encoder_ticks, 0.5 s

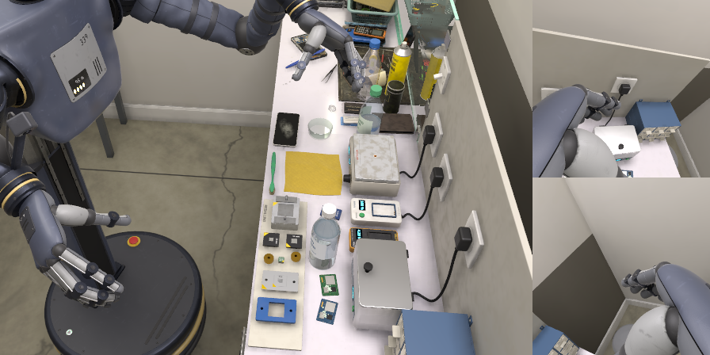R joints 59 106 -45 144 46 -62 140, 459 -374 499, 76 36 -54, 45 -89 3, 96, tips 15 -12 123, 21 106 124, 4 106 125, -13 107 122, -28 104 102. L joints 56 28 -21 109 49 -89 85, 602 112 496, 20 -78 -59, -93 -34 14, 96, tips 15 12 123, 21 -106 124, 4 -106 125, -13 -107 122, -28 -104 102. Torso joints 778. Base. Camera 798 -674 1097, -25 63 -74, 92 38 1
2721,3251,1539,3684,2575,1345,3644,96,15,-12,123,21,106,124,4,106,125,-13,107,122,-28,104,102,2688,2363,1803,3294,2610,1036,3018,96,15,12,123,21,-106,124,4,-106,125,-13,-107,122,-28,-104,102,778,0,0,2048

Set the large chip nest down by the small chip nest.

2722,3250,1542,3687,2577,1341,3644,96,15,-12,123,21,106,124,4,106,125,-13,107,122,-28,104,102,2686,2366,1806,3296,2612,1036,3017,96,15,12,123,21,-106,124,4,-106,125,-13,-107,122,-28,-104,102,778,21,-2,1921
